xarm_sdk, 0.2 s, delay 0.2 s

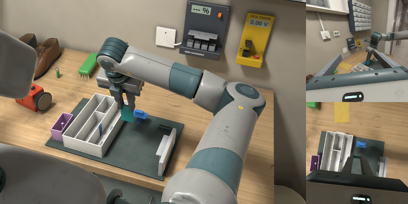R 627 -9 141, 34 -3 -94, -7 -100 0, 27. L 498 302 363, 64 -76 -7, -76 -64 3, 128. Base. Camera -114 -241 806, 75 15 -64, 23 -97 5
right.set_servo_cartesian([626.5, -9.1, 140.8, 179.8, -20.1, -4.2])
right.set_gripper_position(179)
left.set_servo_cartesian([497.9, 302.1, 363.4, 158.6, -85.7, -28.5])
left.set_gripper_position(850)
base.move(0.0, 0.0, 0.0)

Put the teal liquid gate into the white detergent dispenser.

right.set_servo_cartesian([593.6, 54.6, 142.3, 180.3, -19.6, -4.8])
right.set_gripper_position(3)
left.set_servo_cartesian([497.6, 302.5, 363.1, 159.3, -85.7, -29.2])
base.move(0.1, 0.0, 0.0)
